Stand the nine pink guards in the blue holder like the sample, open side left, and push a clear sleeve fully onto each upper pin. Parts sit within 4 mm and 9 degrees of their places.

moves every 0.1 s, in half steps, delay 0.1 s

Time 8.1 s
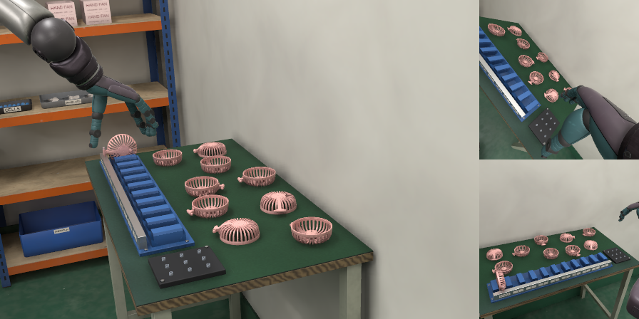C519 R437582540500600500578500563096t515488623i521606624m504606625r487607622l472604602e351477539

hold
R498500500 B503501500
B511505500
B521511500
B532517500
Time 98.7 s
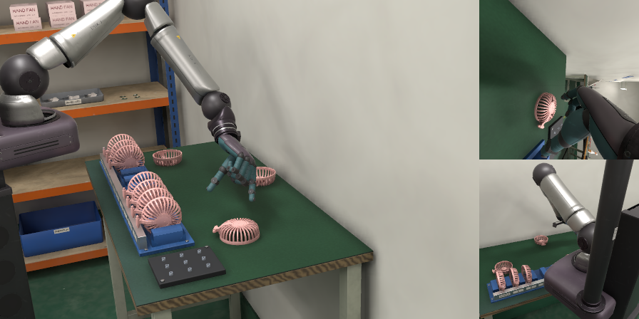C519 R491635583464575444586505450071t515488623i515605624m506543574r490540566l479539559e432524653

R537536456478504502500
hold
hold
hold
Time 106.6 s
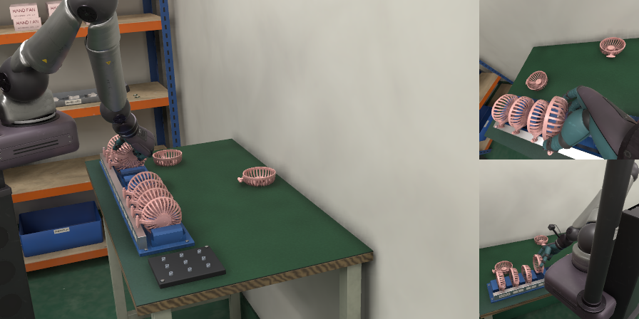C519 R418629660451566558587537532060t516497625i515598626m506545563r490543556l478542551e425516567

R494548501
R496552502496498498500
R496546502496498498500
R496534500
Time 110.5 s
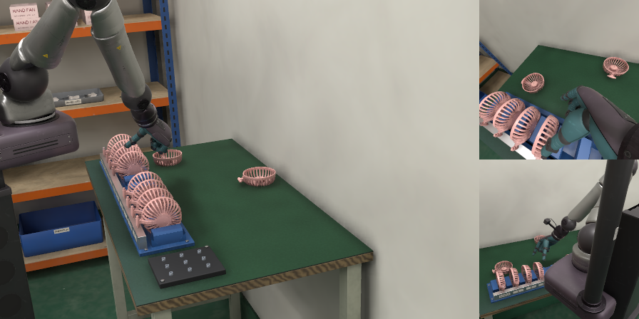C519 R432626659450578537583531547071t515487623i515602625m506544574r490540566l479539559e423510570

R660494492484434460500
R658500492488434459500
R656506492490434459500
R656512490494436457500
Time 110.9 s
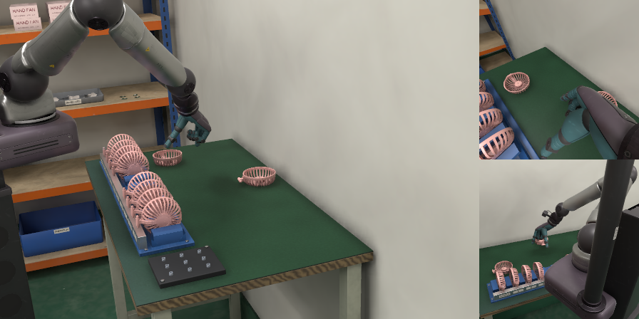C519 R458625657459590512566520573070t515487623i515602625m506544574r490540566l479539559e429522566

R654518488498436458500
R650522487502436458500
R644530487506438458500
R634536488508442461500
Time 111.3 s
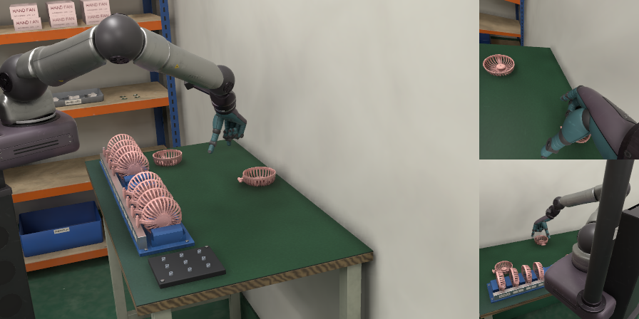C519 R484627655479598499539509592070t515487623i515602625m506544574r490540566l479539559e437540566

R608542489507454469500
R579542492506466477500
R545532495503480486500
R521518496503490492500
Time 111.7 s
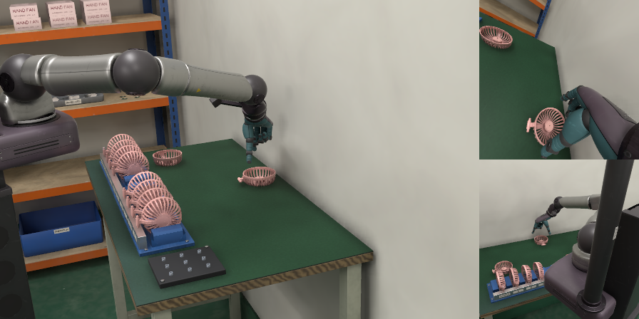C519 R504634654497600500513500599070t515488623i515602625m506544574r490540566l479539559e443557570

hold
hold
hold
hold
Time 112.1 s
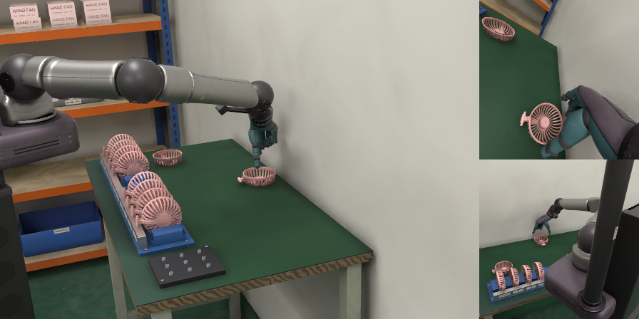C519 R507636653500600501508499600070t515487623i515602625m506544574r490540566l479539559e444561571

hold
hold
R496496502
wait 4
Rm500500502
Ri502504499m499501514r499500504l500500502
Ri504504499m498515536r499503528l502496514
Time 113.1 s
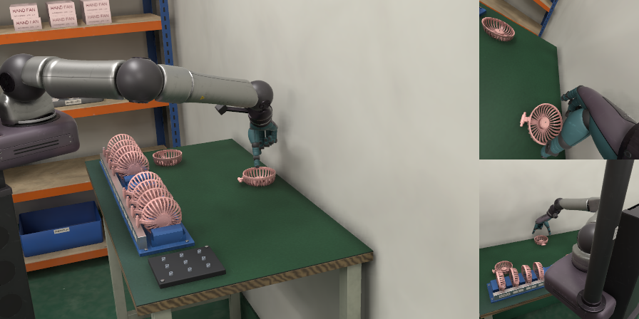C519 R507636654500600501508499600070t515487623i515602625m506543574r490540566l479539559e444561570

Ri505504499m498547547r497530552l499512540
Rm498559536r495559550l494544546
Rm499548516r497558529l491566528
Rm500521501r501540505l492555504
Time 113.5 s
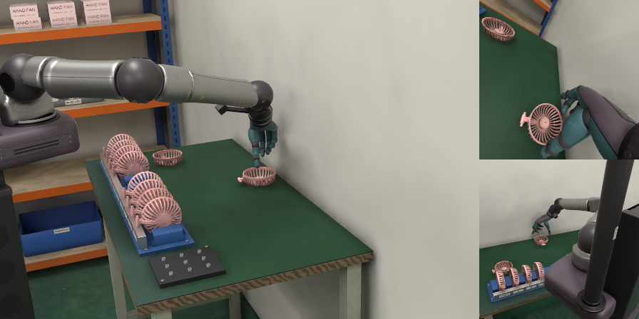C519 R507636654500600501508499600090t515487623i520604625m504582623r487564617l478548599e444561570

Rm500508499r502517498l499526494
Rr501508499l501508496
hold
hold
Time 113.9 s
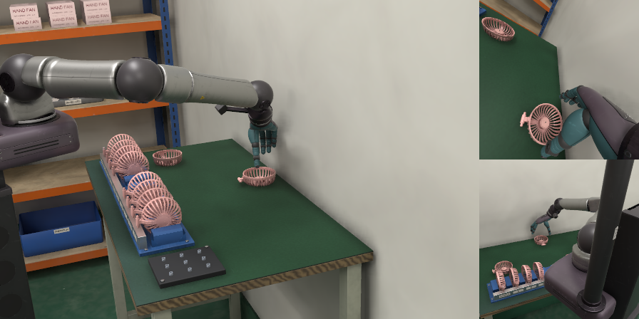C519 R507636654500600501508499600096t515487623i520604625m504605625r488605622l472601604e444561570

hold
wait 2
R498516500
R498532502500498500500
R496548502
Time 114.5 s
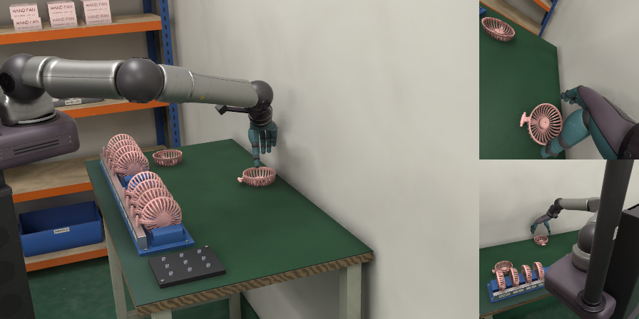C519 R507636654500600501508499600096t515487623i520604625m504606625r487607622l472604602e444561570

R496552502e500538504
R496546500e502536504
R498536500
R498522500
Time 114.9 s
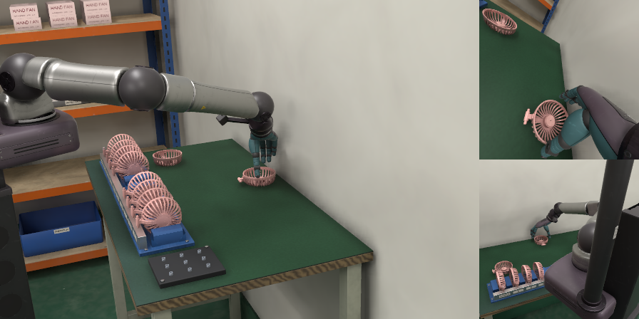C519 R507644654500600501508499600096t515487623i520604625m504606625r487607622l472604602e444566571

hold
R496502500500500498500
hold
hold
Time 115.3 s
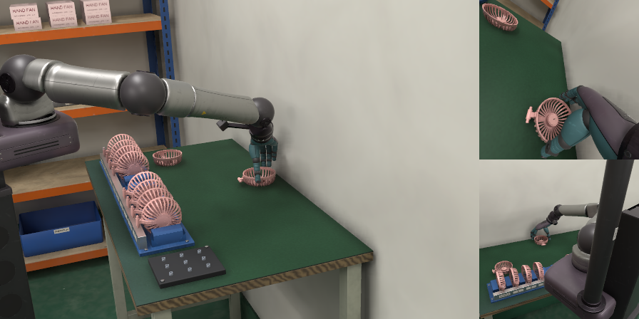C519 R507647654500600501508499600096t515487623i521604625m504606625r487607622l472604602e444568572

hold
Rt500511502i500495501m500493501r500494500l500496502
Ri500489501m500488501r500488500l500491504
Rm500489500l500492504
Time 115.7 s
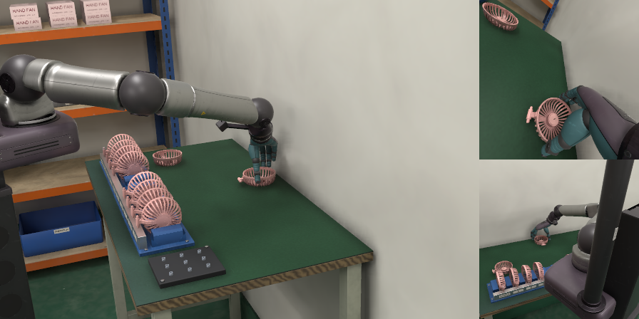C519 R507647654500600501508499600095t515492624i520601626m504603625r487603622l472602604e444568571

Rt500501500i501503499m500496500r500496499
Rt500506501i500503500m500501500r500498500l500499501
Rt500511502i500500501m500501500
Rt500516502i500493502m500497500
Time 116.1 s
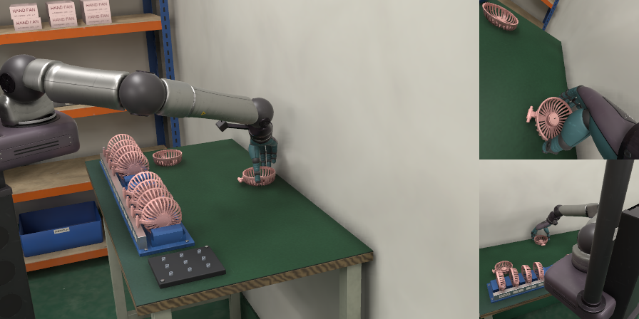C519 R507647654500600501508499600090t515495624i521601625m504598625r487595622l472596607e444568571

Ri500492502m500494500
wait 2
R491490493500506500500
R479482486500516500500m501494500
R465480470500530500500
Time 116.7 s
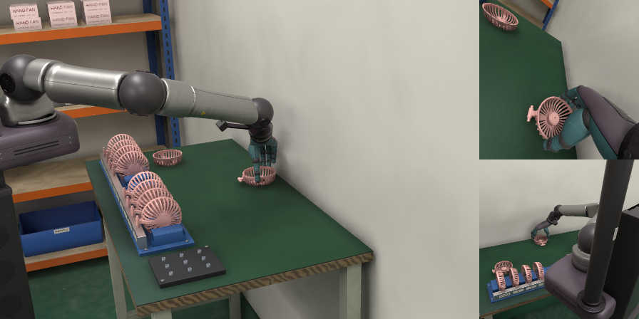C519 R507647654500600501508499600088t515497625i521601626m503599625r487595622l472595607e444568571

R450484461500540500500
R440492454500548500500
R438498453500548500500
R448508462500540500500e471430473
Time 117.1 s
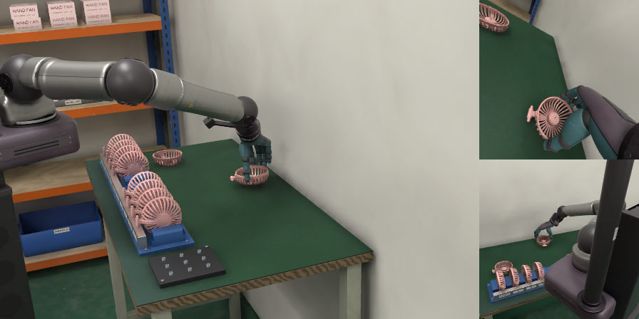C519 R501645648501600501527499596088t515497625i521601626m504599625r487595622l472595607e439558563

R462514474500528500500e483454488
R479514486e492480495
Re498490500
hold
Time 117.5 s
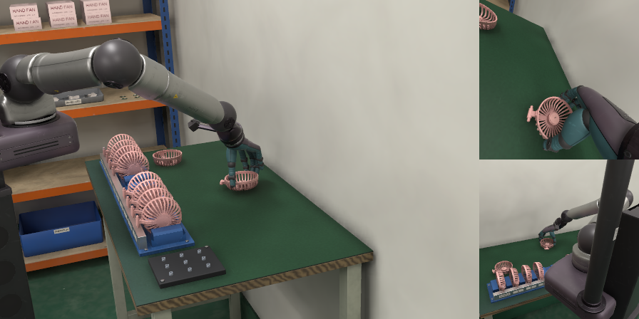C519 R494647643501600501545499589088t515497625i521601626m504599625r487595622l472595607e435549560

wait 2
Rt500506501i500496501m500497500
Rt499500500i500499500m500499500
Rt500498500i500502499m500502500r500502500l500502499
Rt500496500i500504499m500505500r500505500l500504498
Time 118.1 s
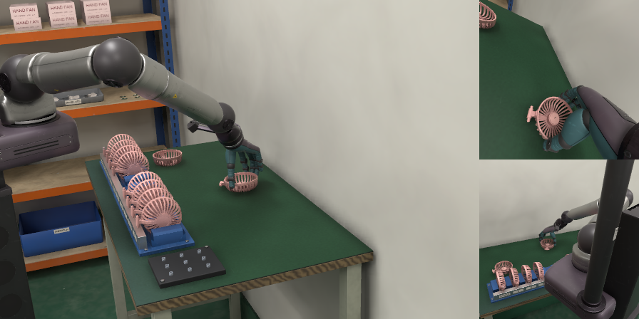C519 R494647643501600501545499589089t515496624i521601626m504599625r487595622l472595607e435548560

Rt500493499i500504499m500508500r500511500l500508496
Rt500493498m500506500r500510500
Rt500496499m500503500l499507496
hold
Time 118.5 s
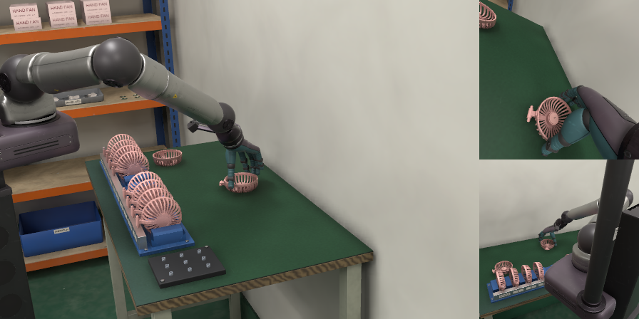C519 R494647643501600501545499589096t515489624i522605624m504606625r487604622l472602604e435548560

hold
Rl500502499
hold
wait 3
R498476500500502500500
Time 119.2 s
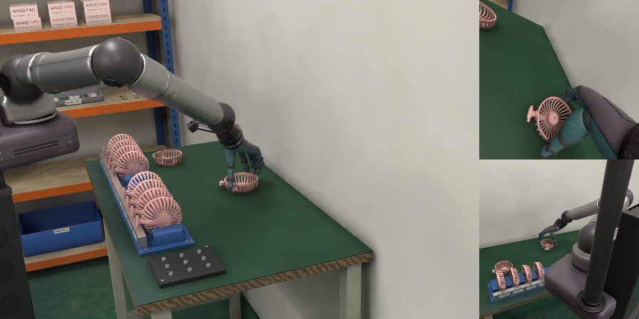C519 R494647643501600501545499589096t515488623i522605624m504607625r487606622l472604602e435548560

R498452498504506504500
R503436492512528519500
R506434485523550535500
R508446479533566546500
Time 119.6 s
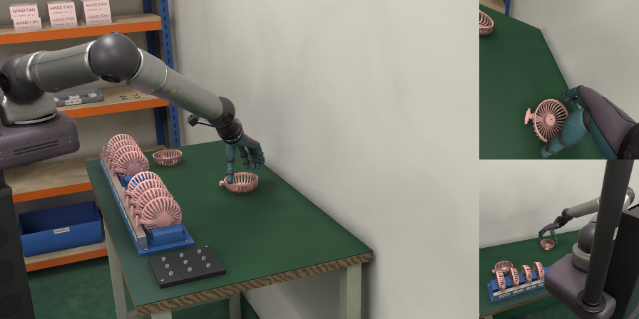C519 R494642642498600503549499587096t515488623i522605624m504607625r487606622l472605602e434545559

R508458477541572547500
R505470474546574543500
R503478474550574539500
R501486474553574534500
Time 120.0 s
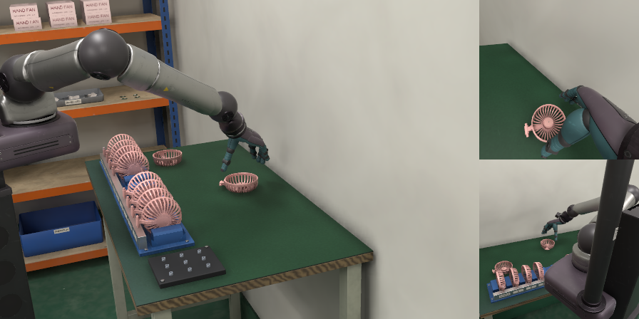C519 R495634640479594527578499562096t515488623i522605624m504607625r487606622l472605602e429544554

R501498472555572528500
R499516476552566520500
R498534482547558513500
R494546497531538507500
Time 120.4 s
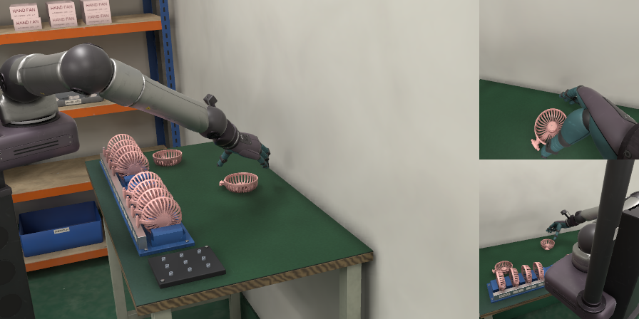C519 R495633637482577561596501526096t515488623i522605624m504607625r487606622l472605602e421550545

R495552514
R493556525506508501500
R495556528
R493550525
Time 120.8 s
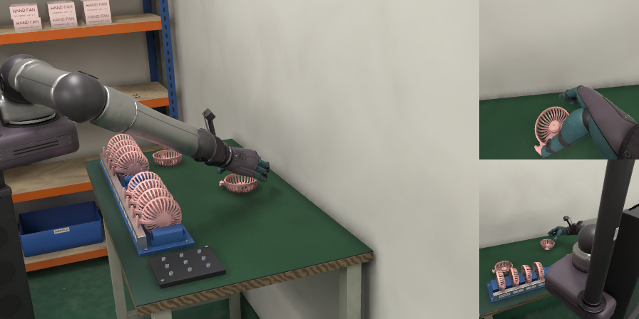C519 R495640638491567574599502510096t515488623i522605624m504607625r487606622l472605602e419563541

R496538520
R497524512
hold
R498504502
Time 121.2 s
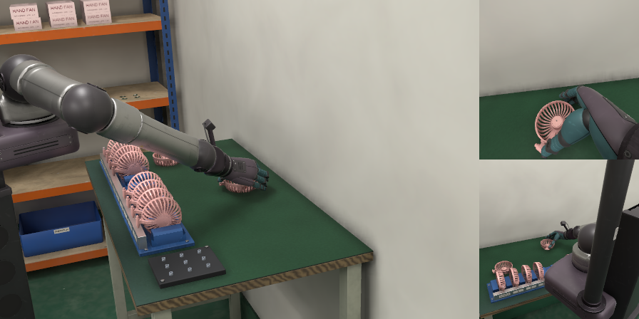C519 R495647642492567574600502510096t515488623i522605624m504607625r487606622l472605602e421568543

hold
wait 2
Rt500511501i499489501m500488500r500489500l500492504
Rt500504501i499498500m500499500r500494500l500496502
Rt500510502i500494501m500495500r500492499l500494503
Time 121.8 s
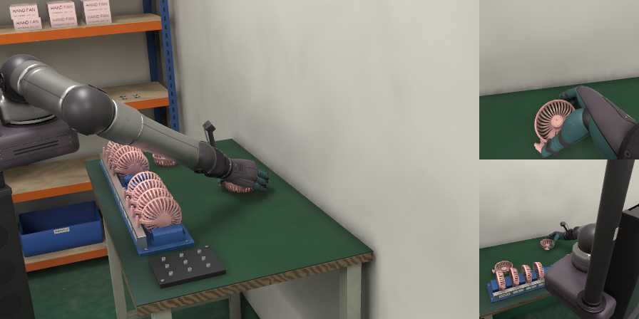C519 R495648642492567574600502510096t515490624i521603625m504605625r487605622l472603603e421569543

Rt500513503i500494502m500498500l500497502
Rt500515502i500491502m500493500r500495500l500496502
Ri500491501
hold
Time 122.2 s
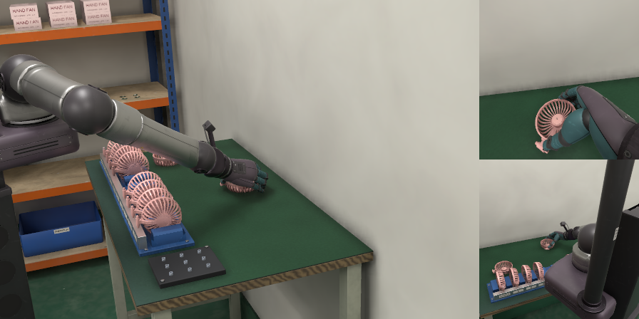C519 R495648642492567574600502510088t515496625i521600626m504599625r488596621l472597606e421569543

hold
Ri499491502
hold
R498494500
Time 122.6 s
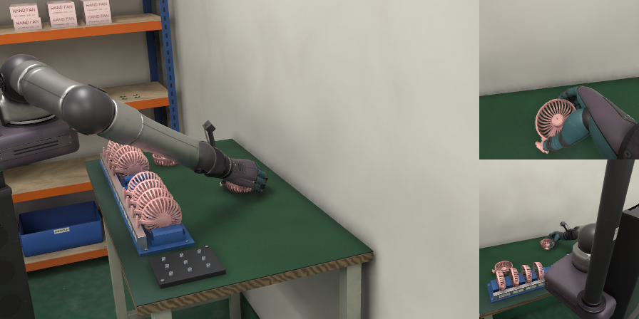C519 R495648642492567574600502510087t515497625i521600625m504599625r488594622l473593608e421569543

R494474501498498500500
R488450501494498501500
R470430501480492502500
R450422499465488504500
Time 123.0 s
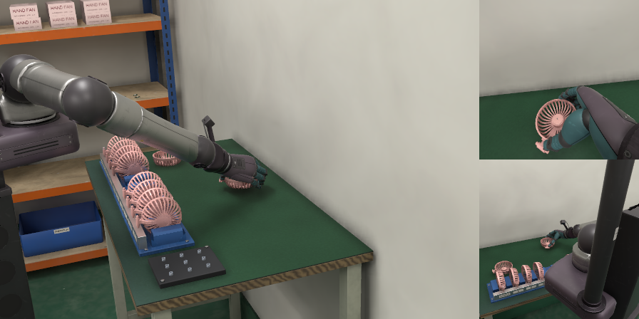C519 R494644642491568572599502510087t515497625i521600625m504599625r488594622l472593608e422565544

R432426501451484505500
R418434499443482506500
R410442499437480504500
R406450496435480503500
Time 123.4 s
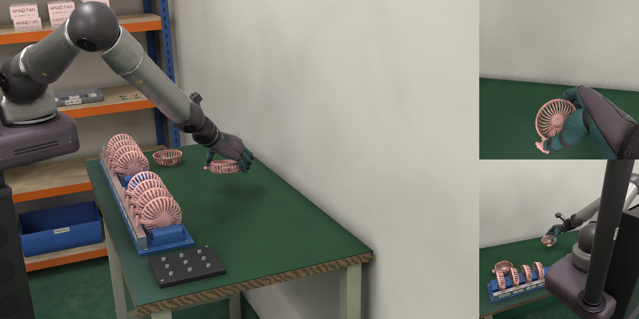C519 R483633641483584551598509518087t515497625i521600625m504599625r488594622l472594608e426529557

R406456496436480501500
R414462497440480500500
R422468498444482496500
R430474499450484495500
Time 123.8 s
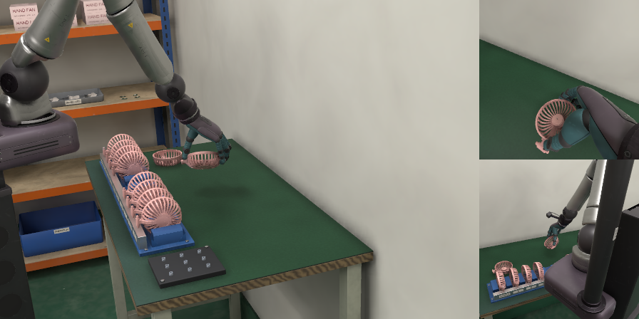C519 R468627639479596518596517524087t515497625i521600625m504599625r488594622l472594608e421499591

R436480497456486495500
R442484498460486496500
R444488498462488496500
R446490498464488496500
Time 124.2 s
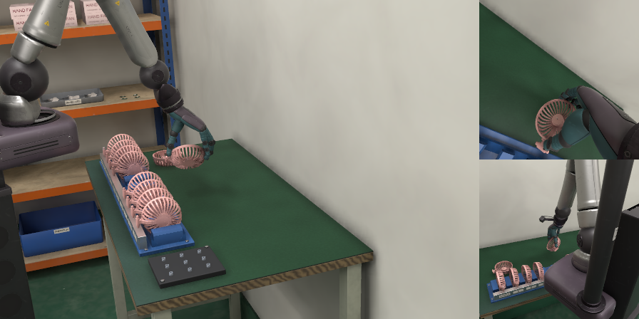C519 R458625638481598493594520527087t515497625i521600625m504599625r488594622l472594608e410488620

R446492498464488494500
R444492496464488494500t502511502
R444494496465488492500
R440498496463488492500
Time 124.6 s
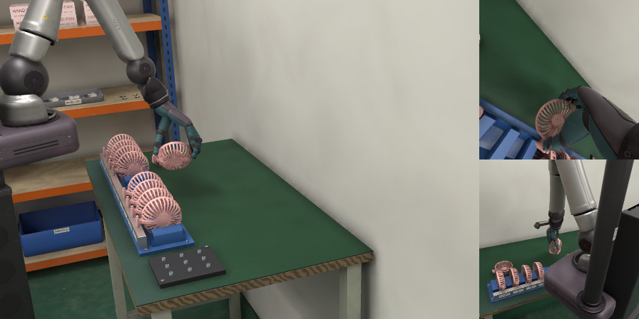C519 R449623637485595473593523529088t515497625i521600625m504599625r488594622l472594608e397487642

R436500497461486490500
R426506496457484489500
R418510495453484487500t499511501
R416520493455484485500
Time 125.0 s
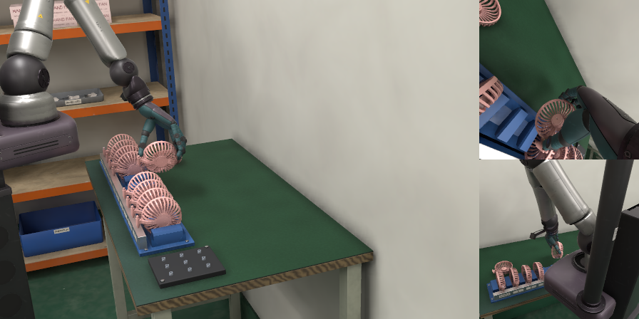C519 R439624635492587452592525530088t516497625i521600625m504599625r488594622l472594608e379494663

R425530490461486486500
R445532490473490489500
R469522491485494494500
hold
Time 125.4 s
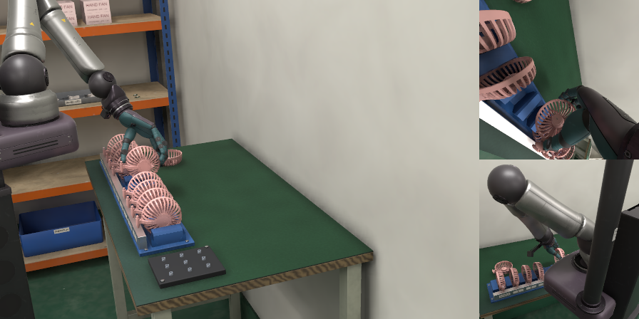C519 R428628634502576435592525532087t515497625i521600625m504598625r488594622l472594608e353512681

R494504495
hold
hold
hold
hold
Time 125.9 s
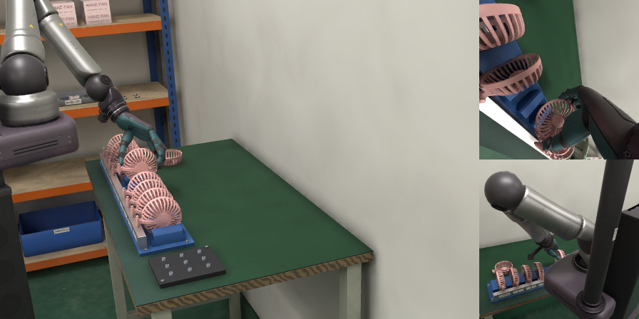C519 R427629633503575434592525532087t515497625i521600625m504598625r488594622l472594608e349516683

R502500496
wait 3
R500500496
hold
hold
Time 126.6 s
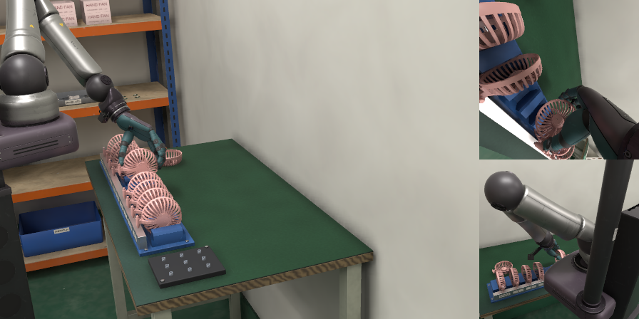C519 R427629633503575434591525532087t515497625i521600625m504598625r488594622l472594608e350516683

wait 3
R498518498496500498500
R496536500492502497500
R496550500490502497500
R496554500
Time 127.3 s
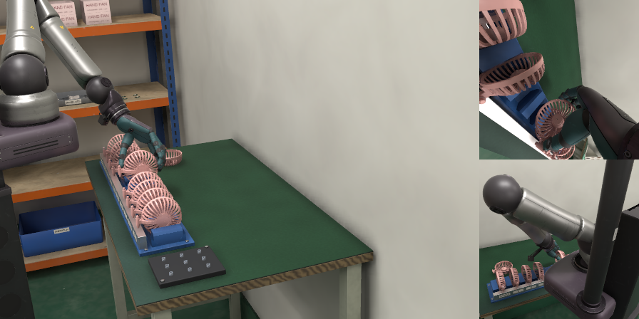C519 R427631633503574432592525531087t515497625i521600625m504599625r488594622l472594607e349519685

R496546498496500498500
R498536498
hold
hold
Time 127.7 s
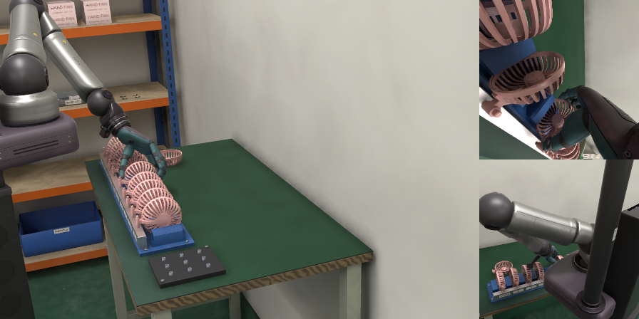C519 R426639633504571430592525530087t515497625i521600625m504598625r488594622l472594607e348530690

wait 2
Rt500508501i500494501m501498500l500501500
Rt500503500i500498500m500499500
Rt500499500i500501500m500501500r500501500
Rt500497500i500502500m500503500r500504500l500502499
